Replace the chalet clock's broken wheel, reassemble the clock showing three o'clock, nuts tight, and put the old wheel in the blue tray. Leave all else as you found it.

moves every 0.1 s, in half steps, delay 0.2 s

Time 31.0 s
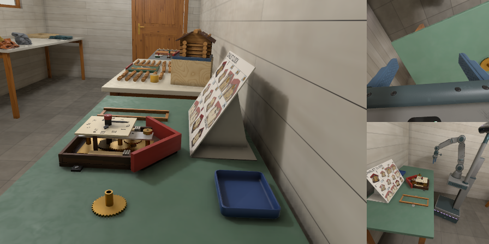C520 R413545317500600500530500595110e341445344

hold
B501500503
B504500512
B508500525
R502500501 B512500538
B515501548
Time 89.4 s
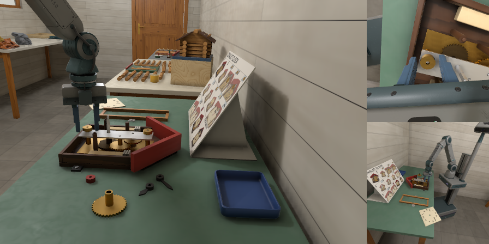C520 R436578430500600500597500525039e395456385

hold
R500498500500492500500
R500498500500452500500
R500498500500408500500e520504475
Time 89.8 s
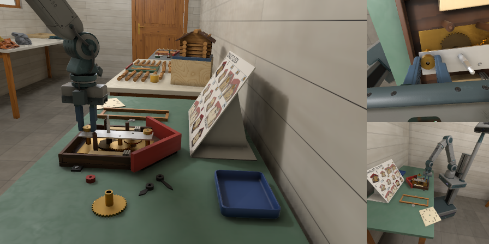C520 R435578431500600500600500495024e393455388

R500498500501388498500
R500498500501384498500
R500498500501384498500
R500498500501384498500e525510466
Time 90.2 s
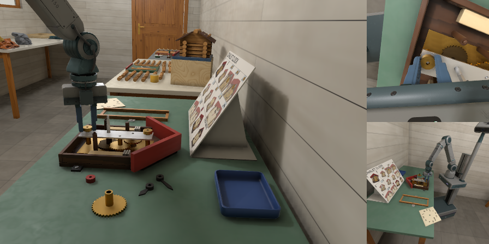C520 R435578431500600500587500550024e397456384

R500498500501386498500
R500498500502386501500
R500498500502384501500
R500498500503384500500e529518461
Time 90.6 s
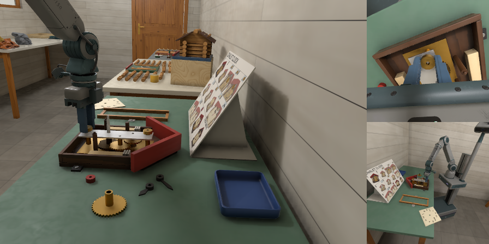C520 R435578431500600499518500598024e402458377

R500498500503386500500
R500496500503386500500e531524461
R500496500501384498500
R500496500501384498500e531530461
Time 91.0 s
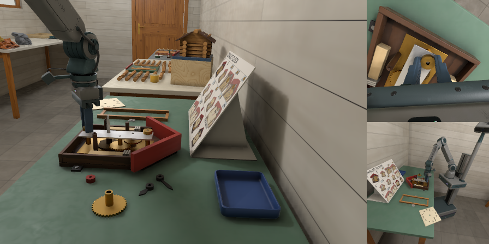C520 R435578431500600500437500578024e408462370

R500496500501386498500
R500496500503386500500
R500496500500384500500
R500496500500384500500e533540465
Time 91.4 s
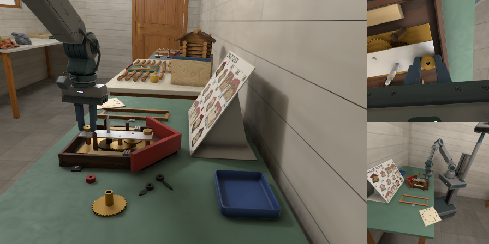C520 R435578431500600500400500502024e415468362

R500496500501384498500
R500496500501384498500
R500496500501386498500e526542470
R500496500503386500500
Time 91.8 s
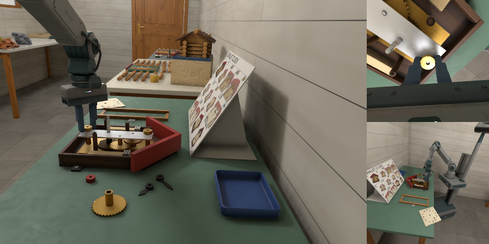C520 R435578431500600499434500425024e421476355

R501496498502384501500
R501496498501384498500e523542477
R501496498501384498500
R501494498501384498500
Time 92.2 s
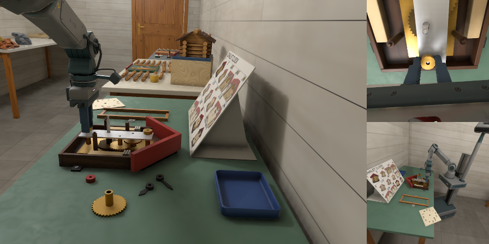C520 R435578431500600500514500401024e427485350

R501494498501384498500e517542483
R501494498501392498500
R501494498501434498500
R501494498500476500500
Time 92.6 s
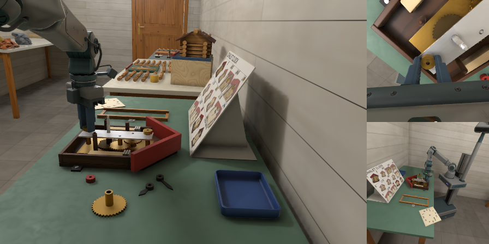C520 R435578431500600499579500438024e431495347

hold
hold
R501496498500502500515
hold
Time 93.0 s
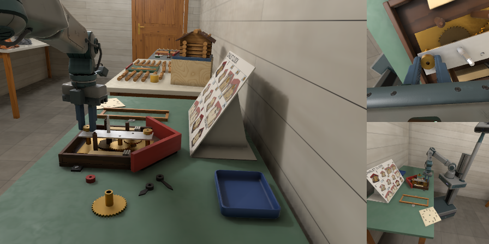C520 R435578431500600500597500475024e432497346

R498498499
hold
R498500499500508500500
R498500499500548500500
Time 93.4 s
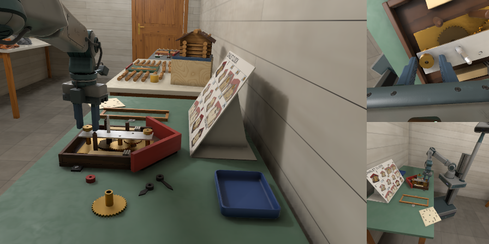C520 R436577431500600500597500474039e432497346

R500500500502590501500e489474506
R499500502502608501500
R500500500499612502500e482464514
R499500502499612502500
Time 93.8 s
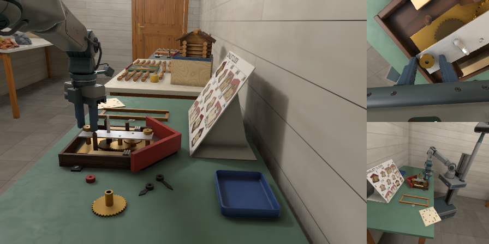C520 R436577431500600500582500443039e431494346

R499500502499612502500
R500498500500612500500e479458518
R500498500500612500500
R500500500499612502500
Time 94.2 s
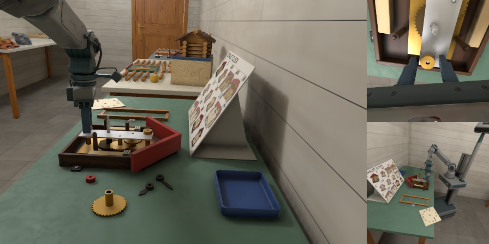C520 R435577431500600500513500401039e426485350

R500500500499614502500e475462526
R500500500500614500500
R498500499500612500500
R499500502500612500500e471464530
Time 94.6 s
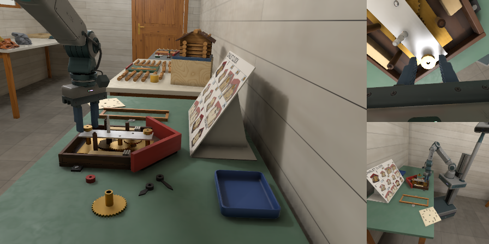C520 R436577431500600500434500425039e421476355

R499500502499612502500
R501500498499612502500
R500498500500612500500e469470532
R499500502500612500500
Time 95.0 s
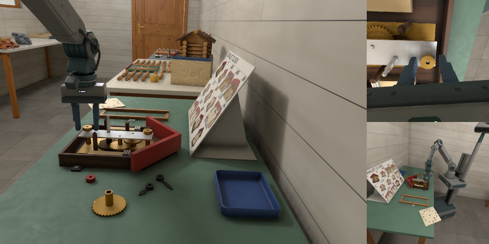C520 R435578431500600500400500500039e415468362

R500500500500612500500
R500500500500612500500e472478532
R498500499499612502500
R501500498500612503500
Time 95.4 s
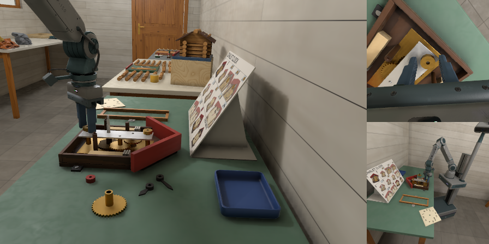C520 R436577431500600500433500575039e408462370

R502498501500612500500
R500500500500612500500e475486529
R498500499500612500500
R500500500500612500500
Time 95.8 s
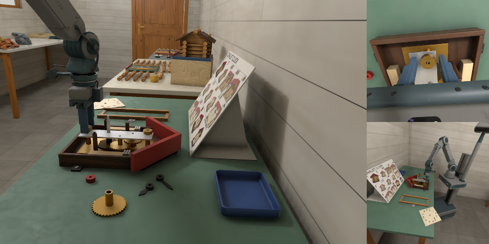C520 R436577431500600500501500600039e402458377

R499500502499604502461e480494525
R500500500500566500500
R501500498500524500500
hold
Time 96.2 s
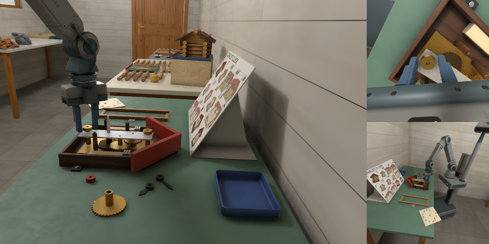C520 R435577431500600500581500559025e397456383

R501500498500492500500
R501500498500452500500
R501500498500410500500
R501500498501390498500e524510470
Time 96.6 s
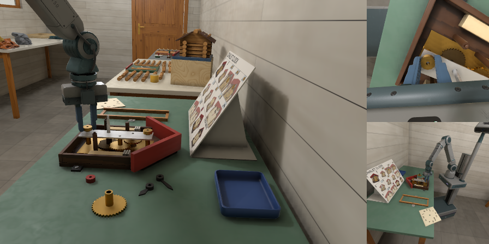C520 R435577431500600500586500552024e397456383

R500498500501386498500
R500498500501386498500
R500498500501386498500e529516464
R500498500501388498500
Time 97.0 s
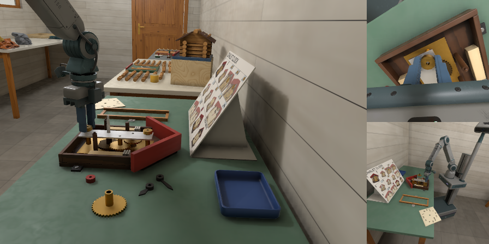C520 R435577431500600500527500596024e401458378

R502498501503388500500
R502498501503386500500
R502498501501386498500e531526461
R502498501501388498500
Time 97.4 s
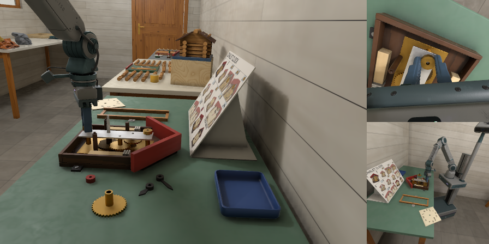C520 R435577430500600499446500584024e407461371

R502498501503388500500
R500498500502386501500
R500498500501386498500e532536464
R500496500501388498500
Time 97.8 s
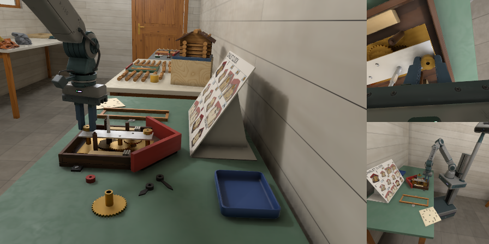C520 R435578430500600500401500515024e414467363

R500496500501388498500
R500496500500386500500e529540470
R500496500500386500500
R500496500503388500500
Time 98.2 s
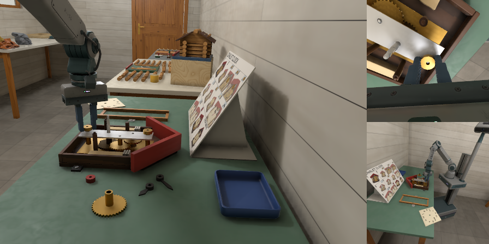C520 R436578430500600500417500444024e420475356

R500496500503388500500e525542474
R500496500501386498500
R500496500501386498500e521542479
R498496499501388498500
